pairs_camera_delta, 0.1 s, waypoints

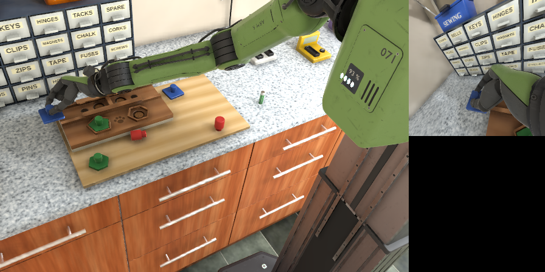R -412 -77 1002, -69 72 5, -57 -59 57, 7, tips 15 32 124, 15 64 125, 6 45 62, -10 43 55. Base. Camera 1722, 8 -70 -71

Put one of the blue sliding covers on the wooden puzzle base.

position x=+2 y=-2 z=+3 rotation rx=-0.1 ry=-0.1 rz=-0.1 grip=-7 thumb thumb_x=+1 thumb_y=+10 thumb_z=-3 index index_x=+1 index_y=-9 index_z=-3 middle middle_x=+0 middle_y=+0 middle_z=+1 ring ring_x=+0 ring_y=-1 ring_z=+1 | base forward=+0 left=+0 turn_left=-0.2
